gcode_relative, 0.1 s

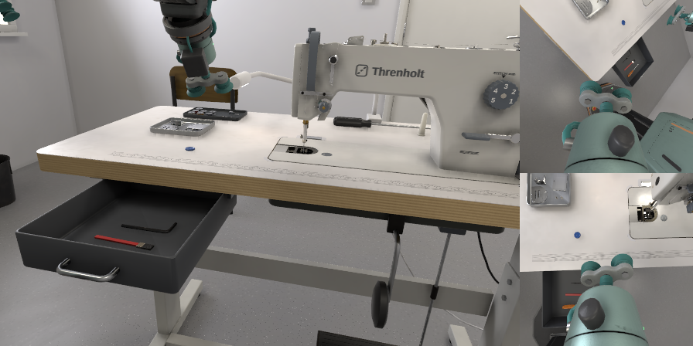R 525 -364 908, 54 -4 -84, 18 -97 16, 40. L 571 66 1024, 0 -54 -84, -80 -51 32, 40. Camera -49 -581 996, 91 20 -37, 22 -97 2

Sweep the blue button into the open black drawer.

T1 G91 G1 X13.9 Y6.2 Z-6.9 A-2.2 B-0.2 C3.4 S40.0
